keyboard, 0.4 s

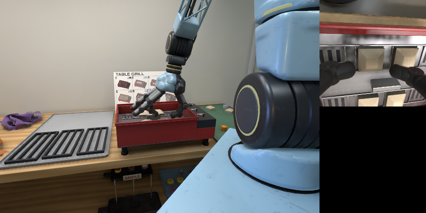R 19 240 644, -18 98 -4, -96 -19 -22, 51, tips 0 -38 160, 30 121 160, 0 36 162, -30 124 157. Base. Camera 372, 0 30 95, 100 0 0

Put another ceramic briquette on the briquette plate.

> d25 r64 w35 q2 l1 z2
